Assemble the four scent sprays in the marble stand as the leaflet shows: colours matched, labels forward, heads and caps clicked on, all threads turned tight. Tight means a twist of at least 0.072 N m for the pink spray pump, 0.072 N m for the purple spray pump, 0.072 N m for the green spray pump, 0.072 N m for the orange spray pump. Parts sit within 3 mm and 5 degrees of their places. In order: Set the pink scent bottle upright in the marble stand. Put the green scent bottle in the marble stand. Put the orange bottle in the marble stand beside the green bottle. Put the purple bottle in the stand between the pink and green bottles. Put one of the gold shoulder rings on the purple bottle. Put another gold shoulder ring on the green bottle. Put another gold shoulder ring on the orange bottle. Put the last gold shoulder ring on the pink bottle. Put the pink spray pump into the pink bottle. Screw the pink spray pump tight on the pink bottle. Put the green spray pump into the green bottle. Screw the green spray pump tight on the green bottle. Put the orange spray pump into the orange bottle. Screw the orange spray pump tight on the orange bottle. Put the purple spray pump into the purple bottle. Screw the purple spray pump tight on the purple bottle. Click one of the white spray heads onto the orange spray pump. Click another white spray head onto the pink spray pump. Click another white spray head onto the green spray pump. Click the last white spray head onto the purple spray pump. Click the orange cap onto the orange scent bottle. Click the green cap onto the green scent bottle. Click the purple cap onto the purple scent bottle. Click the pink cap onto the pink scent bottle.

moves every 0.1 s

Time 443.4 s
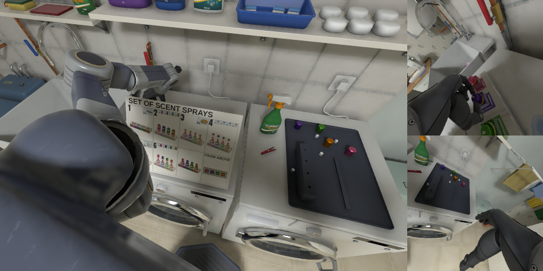C552 R620605239500600500564500577096t515488623i521606624m504606625r487607622l472604602e589609166 L450648416500600500589500454012t518471606i518434608m507455568r490459560l479459554e439560343 E539552

Lt501495499i501507499
Lt500491498i501510498r500500501
Lt498491497i501510497m500500501
hold
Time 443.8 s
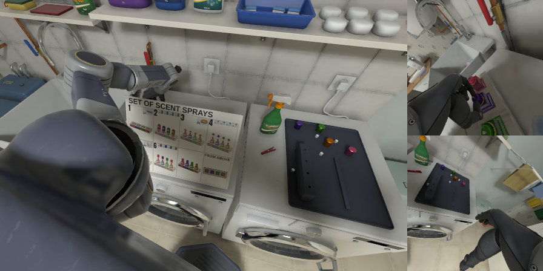C552 R620605239500600500564500577096t515488623i521606624m504606625r487607622l472604602e589609166 L450648416500600500589500454006t517468606i518438608m507455569r490459561l479459555e439560343 E539552

Lt498492497i502509496l500500501
Lt498492497i503509496
Lt497492497
Lt497491497i503510496
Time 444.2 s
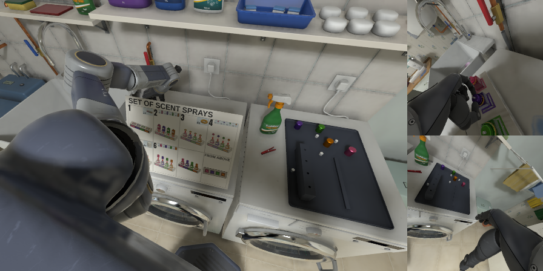C552 R620605239500600500564500577096t515488623i521606624m504606625r487607622l472604602e589609166 L450648416500600500589500454006t513467607i520438609m507455569r490459562l478459556e439560343 E539552

Lt498491497i503510496r500500501
Lt499490497i502511496
hold
Lt498498500i502503499m500500501
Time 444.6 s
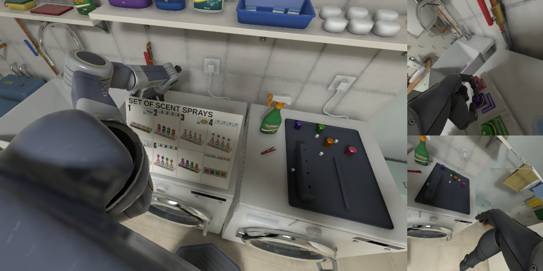C552 R620605239500600500564500577096t515488623i521606624m504606625r487607622l472604602e589609167 L450648416500600500589500454002t508465607i526441609m507455569r490459562l478459556e439560343 E539552

Lt497501500i502500499
Lt496503499i503498499
Lt498503499i501497499
Lt504503500i497496500
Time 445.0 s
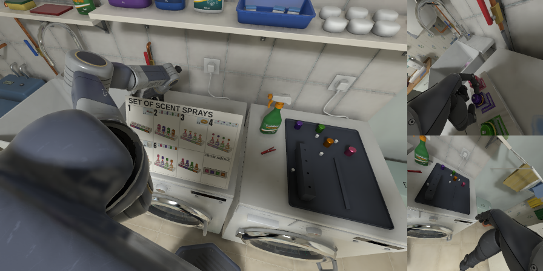C552 R620605239500600500564500577096t515488623i521606624m504606625r487607622l472604602e589609166 L450648416500600500589500454006t505467606i529439608m507455570r490459562l478459556e439560343 E539552

Lt510503500i492495500
Lt512503500i489496500
Lt509501500i492499500
Lt505498499i497504499
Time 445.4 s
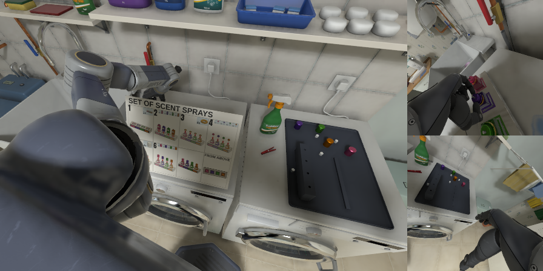C552 R620605239500600500564500577096t515488623i521606624m504606625r487607622l472604602e589609166 L450648416500600500589500454010t518470606i518435608m507455570r490459562l478459556e439560343 E539552

Lt502493498i500509498
Lt500491497i501511497
Lt498492498
Li502509497
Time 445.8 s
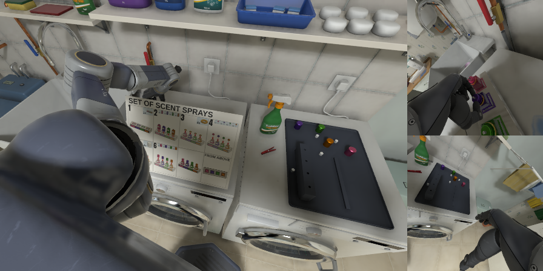C552 R620605239500600500564500577096t515488623i521606624m504606625r487607622l472604602e589609166 L450648416500600500589500454006t517468606i518438608m507455570r490459562l478459556e439560343 E539552

Lt498492497
Lt498492497i503509496
Lt497491497i503510496
Li503510496
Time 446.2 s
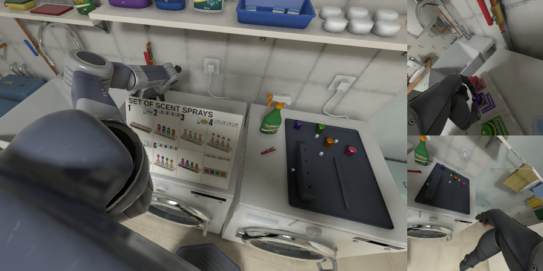C552 R620605239500600500564500577096t515488623i521606624m504606625r487607622l472604602e589609166 L450648416500600500589500454005t513467607i521439609m507455570r490459562l478459556e439560343 E539552

Lt498490497i502510496
Lt499490497i501511496
Lt500490497
Lt498499500i503502499
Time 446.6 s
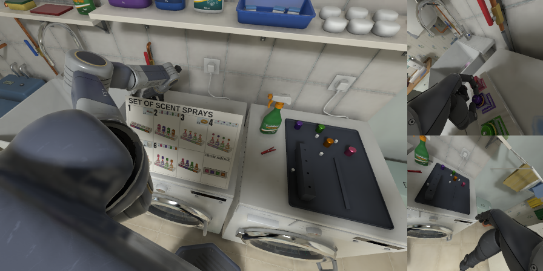C552 R620605239500600500564500577096t515488623i521606624m504606625r487607622l472604602e589609167 L450647416500600500589500454002t507465607i527441609m507455570r490459562l478459556e439560343 E539552

Lt497503500i504499499
Li503498499
Lt502504499i499496499
Lt507503500i493495500
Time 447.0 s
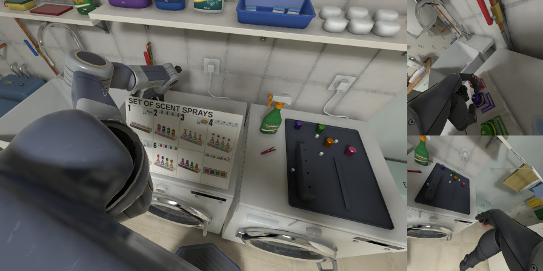C552 R620605239500600500564500577096t515488623i521606624m504606625r487607622l472604602e589609166 L450648416500600500589500454007t507468606i529438608m507455570r490459562l478459556e439560343 E539552

Lt511503500i489495500
Lt510502500i490497500
Lt507499499i495502499
Lt503495498i499507498
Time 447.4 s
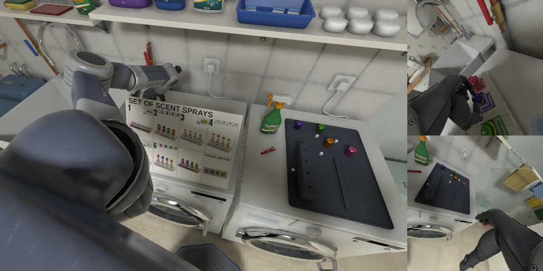C552 R620605239500600500564500577096t515488623i521606624m504606625r487607622l472604602e589609166 L450648416500600500589500454009t518470606i518436608m507455570r490459562l478459556e439560343 E539552

Lt501491498i501511498
Lt499492498i502510497
Lt498493498
Lt498492497
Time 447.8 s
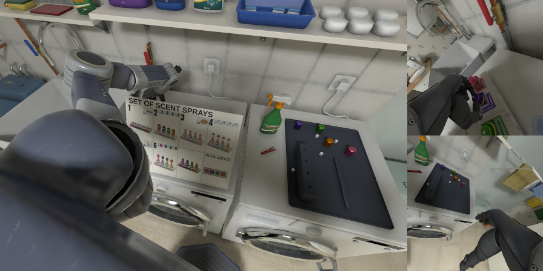C552 R620605239500600500564500577096t515488623i521606624m504606625r487607622l472604602e589609167 L450648416500600500589500454006t517468607i519438608m507455570r490459562l478459556e439560343 E539552

Lt498492497i502509496
Lt498491497i503509496
Lt497491497i503510496
Lt498490497
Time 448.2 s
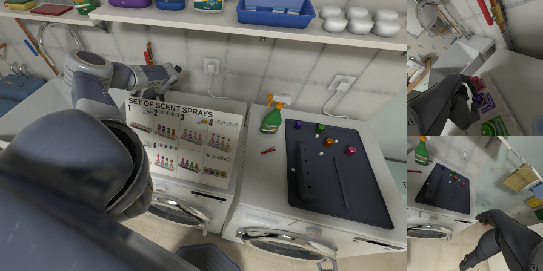C552 R620605239500600500564500577096t515488623i521606624m504606625r487607622l472604602e589609166 L450648416500600500589500454005t512467607i523439609m507455570r490459562l478459556e439560343 E539552

Lt499490497i501511496
Lt500490497
Lt497498500i502503499
Lt497501499i503500499
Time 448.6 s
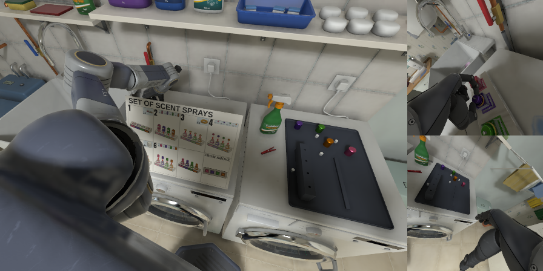C552 R620605239500600500564500577096t515488623i521606624m504606625r487607622l472604602e589609167 L450648416500600500589500454002t507465607i527441609m507455570r490459562l478459556e439560343 E539552

Lt497503499i503498499
Lt500503500i501497500
L499500499t505504500i496495500
Lt510504500i490495500
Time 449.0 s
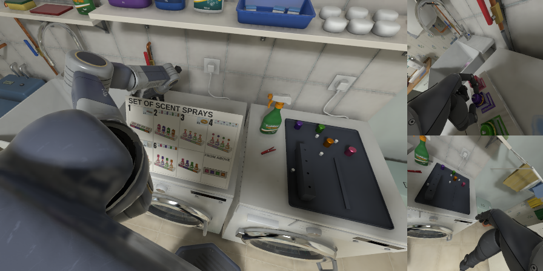C552 R620605239500600500564500577096t515488623i521606624m504606625r487607622l472604602e589609166 L450648416500600500589500454008t509469606i527437608m507455570r490459562l478459556e439560343 E539552

Lt512503500i489496500
Lt508500500i493500500
Lt504496499i498505499
Lt501492498i501510497
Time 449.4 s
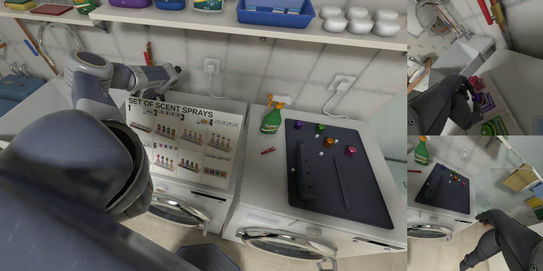C552 R620605239500600500564500577096t515488623i521606624m504606625r487607622l472604602e589609166 L450648416500600500589500454008t518469606i518437608m507455570r490459562l478459556e439560343 E539552

Lt500491498i501511497
Lt498492498
hold
Lt498492497i502508496
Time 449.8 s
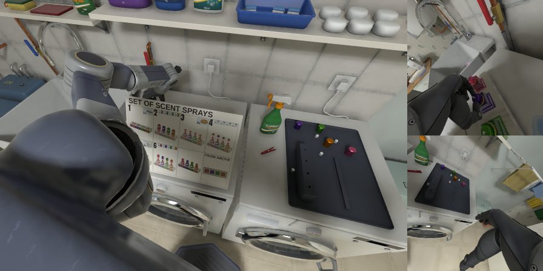C552 R620605239500600500564500577096t515488623i521606624m504606625r487607622l472604602e589609167 L450648416500600500589500454006t516468607i518439609m507455570r490459562l478459556e439560343 E539552

Lt498492496i503509496
Lt497491496i504509496
Lt498490496i504510496
Lt498489497
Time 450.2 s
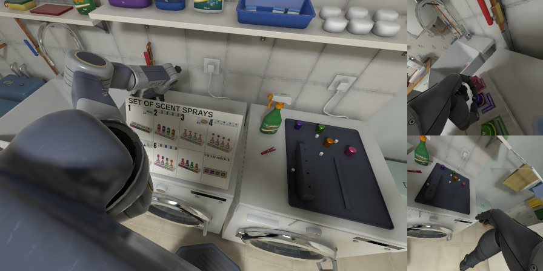C552 R620605239500600500564500577096t515488623i521606624m504606625r487607622l472604602e589609166 L450648416500600500589500454005t510467607i524440609m507455570r490459562l478459556e439560343 E539552

Li500510496
hold
Lt498500499i503501499
Lt496503499i504499499
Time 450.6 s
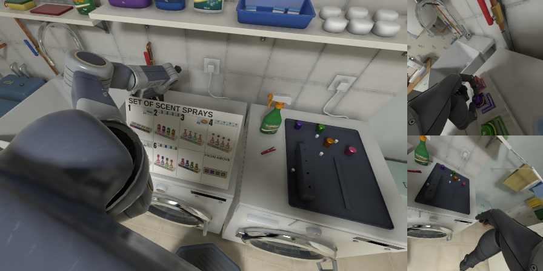C552 R620605239500600500564500577096t515488623i521606624m504606625r487607622l472604602e589609166 L450648416500600500589500454002t507465607i528441608m507455570r490459562l478459556e439560343 E539552

Lt497504499i503498499
Lt502504500i498496500
Lt508504500i492495500
Lt512503500i489496500
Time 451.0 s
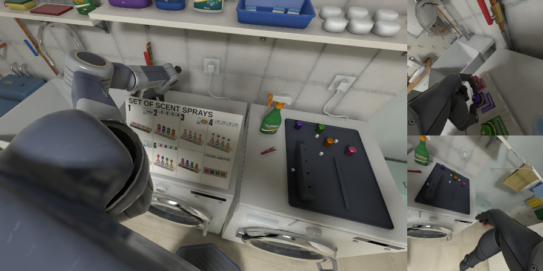C552 R620605239500600500564500577096t515488623i521606624m504606625r487607622l472604602e589609166 L450648416500600500589500454010t510470606i524436608m507455570r490459562l478459556e439560343 E539552

L500499499t510501500i491498500
Lt506498499i496503499
Lt503494499i500508498
Lt501491498i501511497
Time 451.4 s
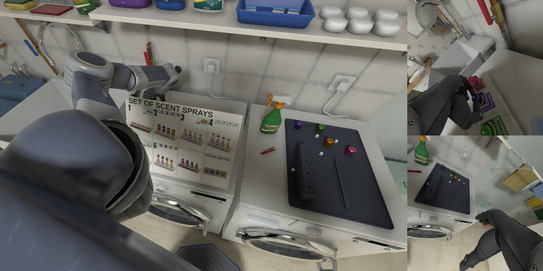C552 R620605239500600500564500577096t515488623i521606624m504606625r487607622l472604602e589609166 L450648416500600500589500454007t518468606i518438608m507455570r490459562l478459556e439560343 E539552

Lt499492498
Lt498492498
Li502509496
Lt497492497i503509496
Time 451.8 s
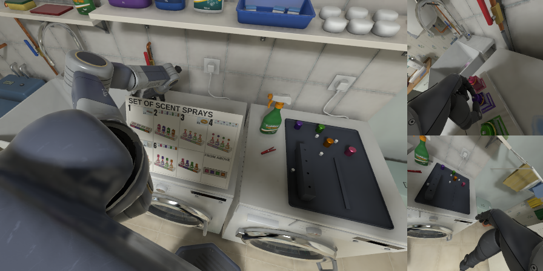C552 R620605239500600500564500577096t515488623i521606624m504606625r487607622l472604602e589609166 L450648416500600500589500454006t516467607i518438609m507455570r490459562l478459556e439560343 E539552

Lt497491497i504510496
Lt497491497
Lt498490497i502511496
hold
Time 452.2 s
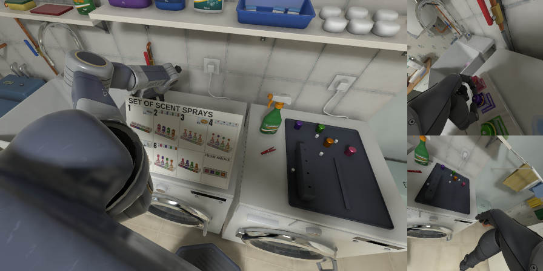C552 R620605239500600500564500577096t515488623i521606624m504606625r487607622l472604602e589609167 L450648416500600500589500454004t509466607i524440609m507455570r490459562l478459556e439560343 E539552

Lt501490496i500510495
Lt498499499i503502499
Lt497502499i504499499
Lt497503500i503498499
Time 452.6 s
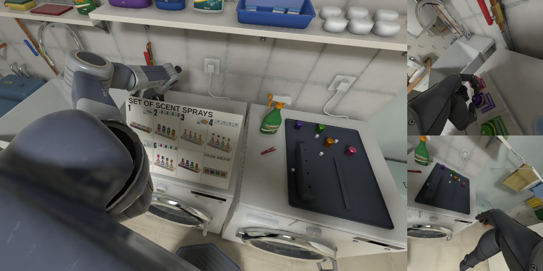C552 R620605239500600500564500577096t515488623i521606624m504606625r487607622l472604602e589609166 L450648416500600500589500454003t506466606i529441608m507455570r490459562l478459556e439560343 E539552

Lt500503500i499496500
Lt506504500i494495500
Lt511504500i490495500
Lt511503500i490497500
